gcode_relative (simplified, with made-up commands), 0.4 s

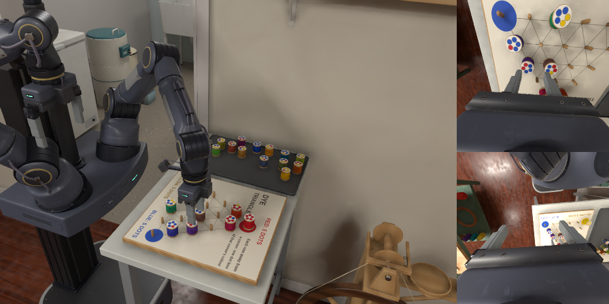R 220 -241 371, 0 0 -100, 0 100 0, 110. L 490 -102 89, 2 0 -100, 2 100 0, 46. Base. Camera 813 -786 791, -27 79 -55, 94 35 4

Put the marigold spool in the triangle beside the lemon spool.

T2 G91 G1 X40.1 Y80.8 Z5.7 A0.4 B-3.5 C2.9 S46.2
